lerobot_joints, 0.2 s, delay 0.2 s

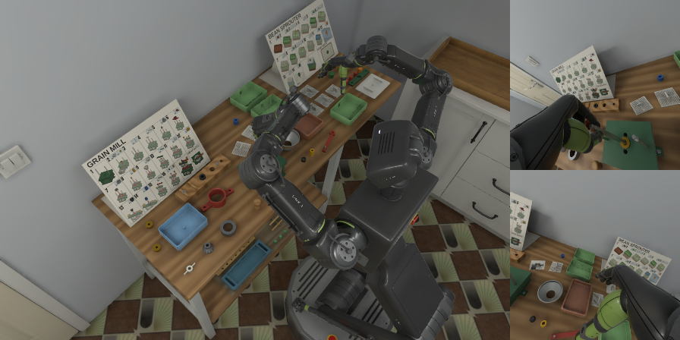R joints 125 73 -87 111 -87 87 -126, 435 -312 316, 4 25 -97, 98 -18 0, 96, tips 15 -12 123, 21 106 124, 4 106 125, -13 107 122, -28 104 102. L joints 123 8 -103 90 86 -96 110, 499 8 239, 5 2 -100, -84 -54 -5, 0, tips 15 -37 124, 16 -56 126, 7 -45 63, -10 -43 56, -22 -41 51. Torso joints 341. Base. Camera -91 690 1287, 40 -43 -81, -75 -67 -1
{"right_j1.pos": 125.2, "right_j2.pos": 73.2, "right_j3.pos": -86.6, "right_j4.pos": 110.9, "right_j5.pos": -87.1, "right_j6.pos": 87.1, "right_j7.pos": -125.5, "right_grip.pos": 100, "right_thumb_x.pos": 15.0, "right_thumb_y.pos": -12.0, "right_thumb_z.pos": 123.1, "right_index_x.pos": 21.1, "right_index_y.pos": 105.6, "right_index_z.pos": 124.2, "right_middle_x.pos": 4.0, "right_middle_y.pos": 106.3, "right_middle_z.pos": 125.3, "right_ring_x.pos": -12.5, "right_ring_y.pos": 106.7, "right_ring_z.pos": 121.6, "right_little_x.pos": -28.1, "right_little_y.pos": 104.4, "right_little_z.pos": 102.2, "left_j1.pos": 123.4, "left_j2.pos": 7.6, "left_j3.pos": -103.4, "left_j4.pos": 90.1, "left_j5.pos": 85.5, "left_j6.pos": -96.2, "left_j7.pos": 109.7, "left_grip.pos": 0, "left_thumb_x.pos": 15.2, "left_thumb_y.pos": -36.5, "left_thumb_z.pos": 124.0, "left_index_x.pos": 16.3, "left_index_y.pos": -55.6, "left_index_z.pos": 125.6, "left_middle_x.pos": 6.5, "left_middle_y.pos": -44.9, "left_middle_z.pos": 62.8, "left_ring_x.pos": -10.2, "left_ring_y.pos": -43.2, "left_ring_z.pos": 55.6, "left_little_x.pos": -21.9, "left_little_y.pos": -41.4, "left_little_z.pos": 51.1, "t1.pos": 341.1, "forward.pos": 0.0, "left.pos": 0.0, "turn_left.pos": 0.0}

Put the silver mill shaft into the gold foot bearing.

{"right_j1.pos": 125.2, "right_j2.pos": 73.2, "right_j3.pos": -86.6, "right_j4.pos": 110.9, "right_j5.pos": -87.1, "right_j6.pos": 87.1, "right_j7.pos": -125.5, "right_grip.pos": 100, "right_thumb_x.pos": 14.9, "right_thumb_y.pos": -12.0, "right_thumb_z.pos": 123.1, "right_index_x.pos": 21.1, "right_index_y.pos": 105.6, "right_index_z.pos": 124.3, "right_middle_x.pos": 3.9, "right_middle_y.pos": 106.3, "right_middle_z.pos": 125.3, "right_ring_x.pos": -12.6, "right_ring_y.pos": 106.7, "right_ring_z.pos": 121.6, "right_little_x.pos": -28.2, "right_little_y.pos": 104.3, "right_little_z.pos": 102.2, "left_j1.pos": 122.1, "left_j2.pos": 7.7, "left_j3.pos": -104.0, "left_j4.pos": 91.2, "left_j5.pos": 84.4, "left_j6.pos": -95.6, "left_j7.pos": 111.1, "left_grip.pos": 0, "left_thumb_x.pos": 18.6, "left_thumb_y.pos": -55.6, "left_thumb_z.pos": 116.9, "left_index_x.pos": 20.0, "left_index_y.pos": -36.1, "left_index_z.pos": 117.4, "left_middle_x.pos": 6.5, "left_middle_y.pos": -44.9, "left_middle_z.pos": 62.7, "left_ring_x.pos": -10.3, "left_ring_y.pos": -43.5, "left_ring_z.pos": 55.3, "left_little_x.pos": -21.3, "left_little_y.pos": -40.6, "left_little_z.pos": 51.4, "t1.pos": 341.1, "forward.pos": 0.0, "left.pos": -0.1, "turn_left.pos": 0.0}
